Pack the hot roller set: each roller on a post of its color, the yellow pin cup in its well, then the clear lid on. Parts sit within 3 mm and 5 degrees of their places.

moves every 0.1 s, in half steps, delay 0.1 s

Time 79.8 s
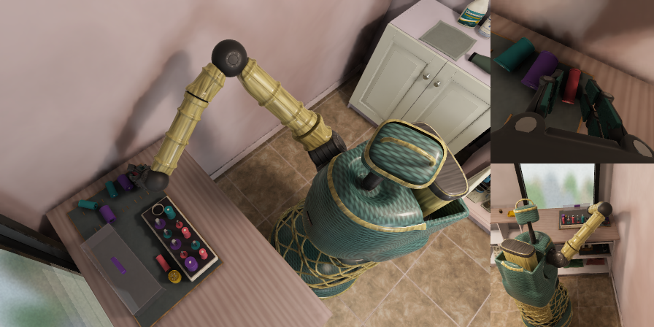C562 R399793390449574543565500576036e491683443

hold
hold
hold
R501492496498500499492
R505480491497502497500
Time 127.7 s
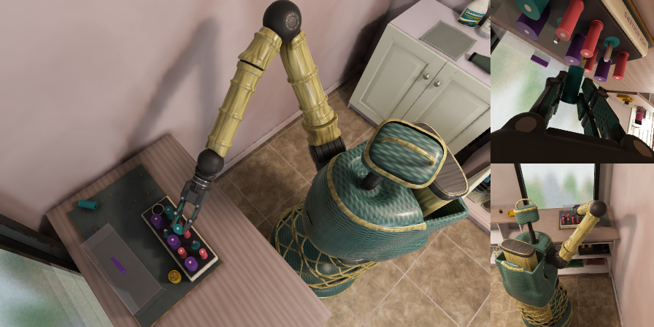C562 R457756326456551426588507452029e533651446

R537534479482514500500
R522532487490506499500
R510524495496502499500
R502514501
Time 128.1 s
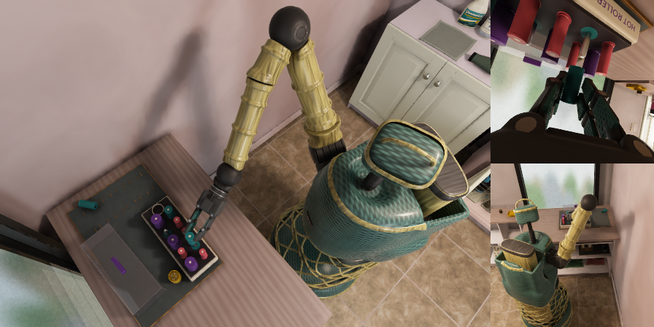C562 R464762322450543425583500445029e532648435

hold
hold
R501498498
R501500498
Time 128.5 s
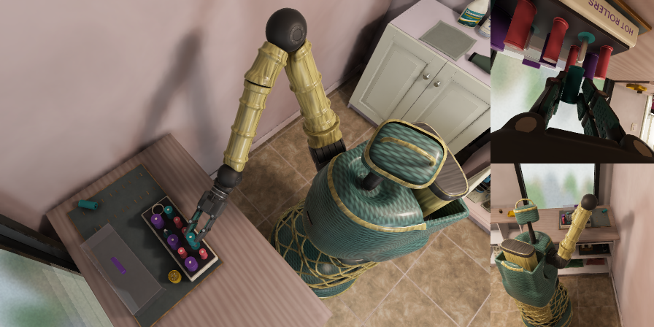C562 R464763322450542425583499445029e531648435

R503506500
R505512504501500498500
R503516503
R503518500
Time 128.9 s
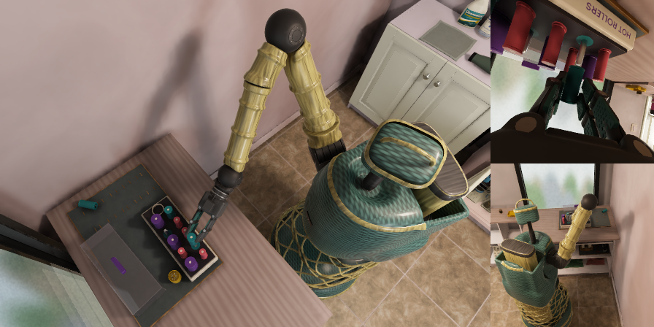C562 R465766323450543425583499445029e530649434

R501524498
R500530500
R500536500
R500538500
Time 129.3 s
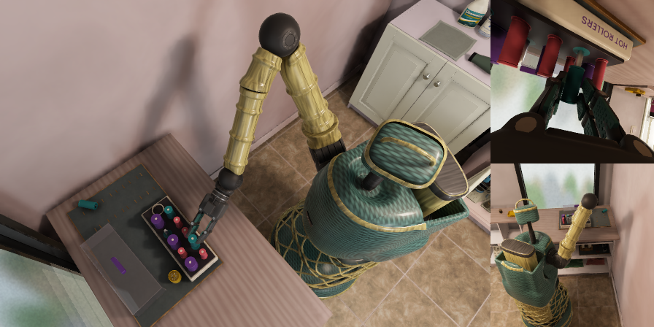C562 R465772323450543425583499445029e525651431

R500534500
R500524500
R500516500
R501510498
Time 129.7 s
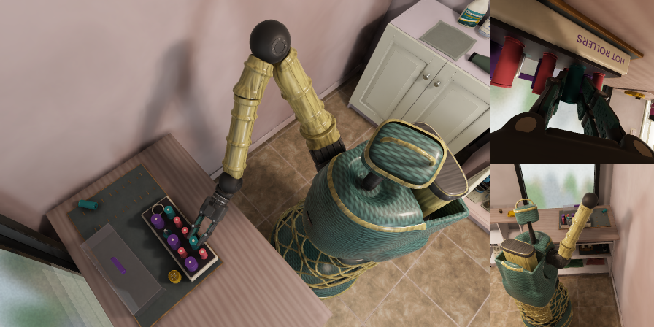C562 R465778323450543425583499445029e520653428

hold
hold
R500502500501500498510
hold
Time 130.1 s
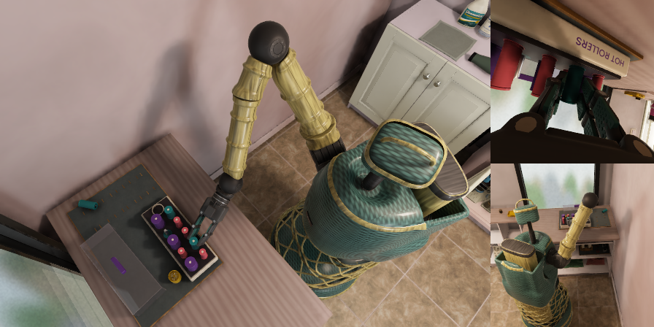C562 R465778323450543425583499444034e519654427

hold
hold
R501498498
R500490500
R500478500
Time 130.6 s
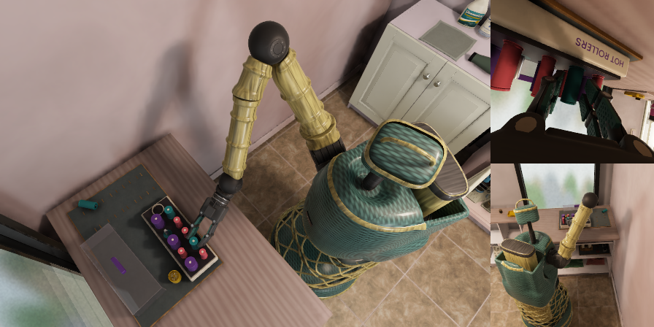C562 R465778323450543425583499444039e520653428

R500462500
R501450498
R500442500502498501500
R496440502502496501500
